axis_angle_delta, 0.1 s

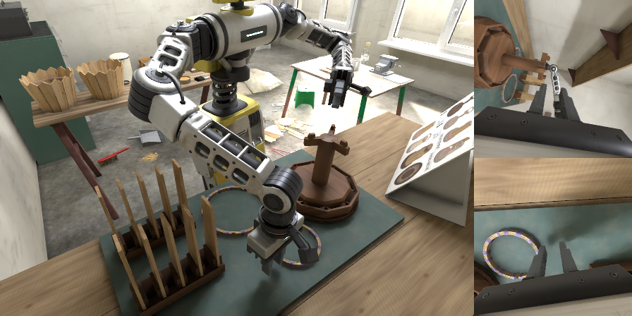R 514 -390 43, 0 0 -100, -4 -100 0, 26. L 393 37 233, 40 -92 0, 0 0 100, 26. Base. Camera 702 -682 568, -57 57 -59, 72 70 -1

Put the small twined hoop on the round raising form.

right position: -0.2 0.8 0.0; rotation: 0.35 0.86 -0.36 0.1
left position: 0.0 0.0 0.0
base: 0.0 0.0 0.0
